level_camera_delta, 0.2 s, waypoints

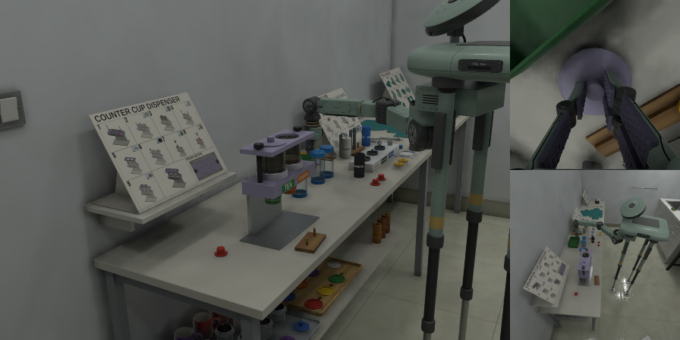R 239 653 2285, 0 100 1, -38 -1 92, 20. Base. Camera 682, -1 29 96, 100 4 0

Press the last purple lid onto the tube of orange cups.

R500500500500500500489
